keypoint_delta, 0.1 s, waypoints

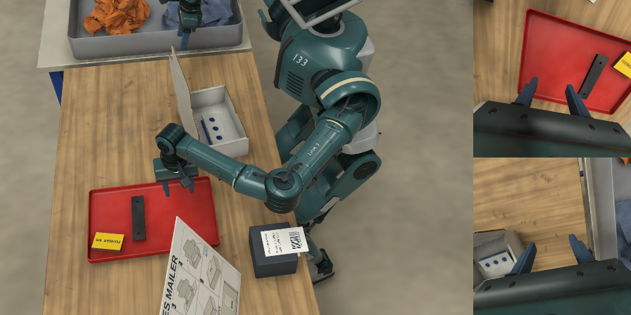R -180 1133 1462, -25 97 -5, -17 1 98, 65. L -154 1194 885, 1 100 0, -98 1 -18, 55. Base. Camera 2112, 0 77 64, 100 0 0

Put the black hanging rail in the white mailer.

R500500500500501500500501500 L436510490498498497498500500 B500500500
